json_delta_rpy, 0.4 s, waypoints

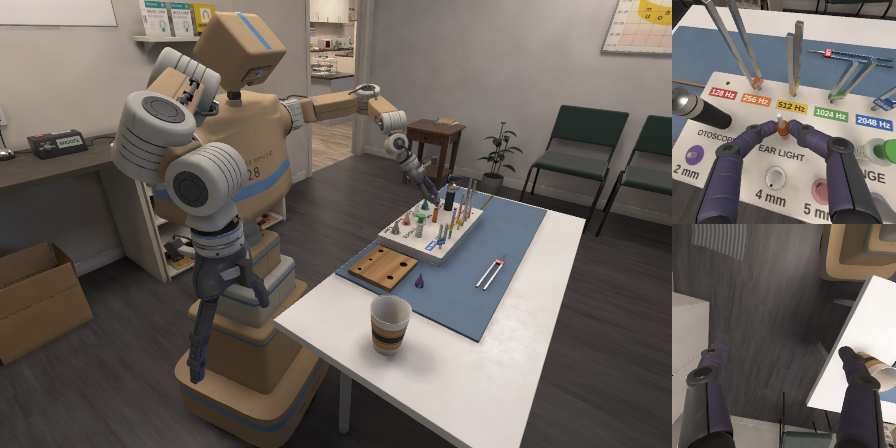R 418 -527 251, 0 0 -100, 0 100 0, 126, tips 0 -74 146, 0 74 147. L 572 325 127, 67 4 -75, 3 -100 -3, 8, tips 0 11 145, 0 -14 146. Base. Camera 692 -802 634, -35 80 -49, 91 41 2

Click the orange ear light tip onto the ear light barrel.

{"right": {"position": {"x": 0.1, "y": 0.0, "z": 0.0}}, "left": {"position": {"x": 0.4, "y": 0.9, "z": -9.5}, "rotation": {"roll": 0.0, "pitch": -1.0, "yaw": 0.0}, "grip": 0.00, "thumb": {"thumb_x": 0.0, "thumb_y": -31.4, "thumb_z": -20.4}, "index": {"index_x": 0.0, "index_y": 46.3, "index_z": -35.3}}}
